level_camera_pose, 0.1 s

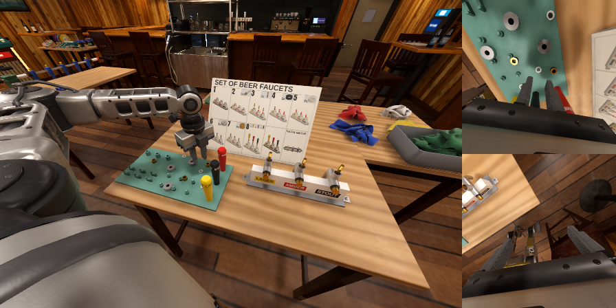R 423 148 35, 0 100 0, 82 0 -57, 110. L -110 373 392, 0 100 0, 72 0 69, 26. Base. Head 34 42. Camera 458, 0 67 74, 100 0 0
R606537259500600500582500443110 L473593348500600500572500569026 B500500500 E500500

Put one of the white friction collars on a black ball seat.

L471604348500600500572500570026 E499500
